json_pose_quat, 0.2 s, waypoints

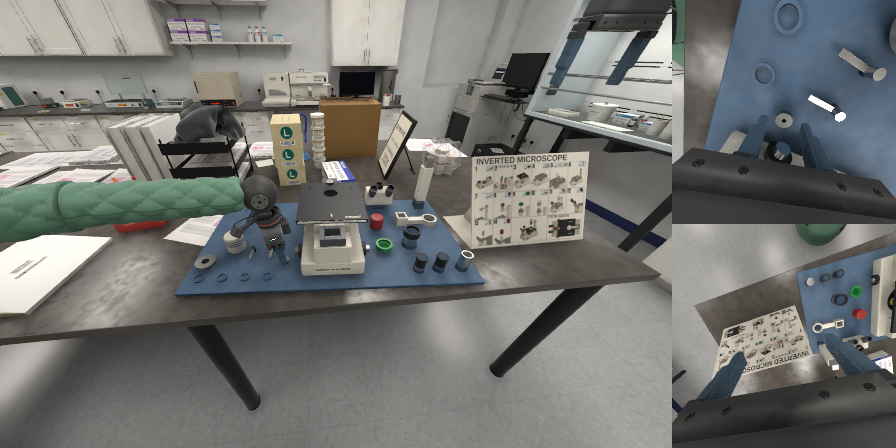R 677 -528 1377, 0 0 -100, 0 100 0, 110. L 634 145 942, 4 -12 -99, 96 28 0, 44. Base. Head -1 36. Camera 148 -4 1413, 80 -2 -60, -3 -100 0
{"right": {"position": [0.677, -0.528, 1.377], "rotation": [0.001, 0.000, -1.000, -0.001], "gripper": 0.110}, "left": {"position": [0.634, 0.145, 0.942], "rotation": [0.049, 0.599, 0.798, -0.036], "gripper": 0.044}, "base": [0.000, 0.000, 0.000], "head": [-0.025, 0.635]}

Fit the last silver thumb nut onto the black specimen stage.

{"right": {"rotation": [0.000, 0.000, -1.000, 0.000]}, "left": {"position": [0.635, 0.144, 0.934]}}
